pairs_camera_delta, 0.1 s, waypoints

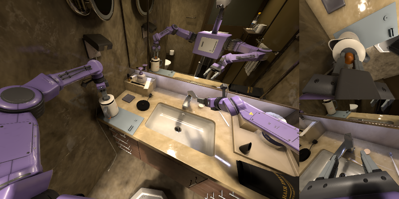R 358 2 651, -9 -13 99, 99 -8 8, 65. L -312 -24 704, 0 73 68, 45 61 -66, 26. Base. Head 7 43. Camera 1473, 0 -73 -68

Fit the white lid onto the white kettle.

R: position x=+0 y=+0 z=+0 rotation rx=+0.6 ry=+0.3 rz=-0.1 | L: position x=-3 y=-1 z=+0 rotation rx=+0.1 ry=-0.6 rz=-0.3 grip=-26 | base forward=+0 left=+0 turn_left=-0.1 | head pan=-0.1 tilt=+0.0
